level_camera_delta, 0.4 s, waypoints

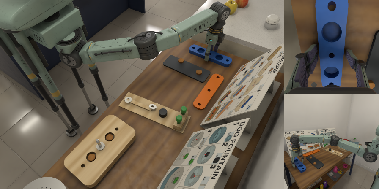R 299 816 869, 0 100 0, -58 0 -81, 70. Base. Camera 1689, -6 80 60, 100 8 0

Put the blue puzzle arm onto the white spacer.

R500500500500500500478
